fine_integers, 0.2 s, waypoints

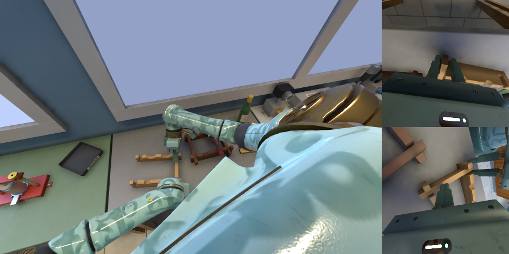R 361 -220 64, -34 32 -88, -58 67 47, 0. L 271 -139 32, 24 -22 -95, 67 74 0, 26. Base. Head -45 52. Camera 99 -53 688, 44 -43 -79, -71 -71 0
36111,-21993,6363,10096,-26732,-6416,0,27103,-13893,3187,10204,26416,-1755,2551,0,0,0,-7842,9082

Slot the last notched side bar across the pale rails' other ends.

36134,-22097,9050,10148,-26696,-6421,146,26435,-13145,6356,10205,26414,-1750,2551,1,-10,-3,-7835,9083
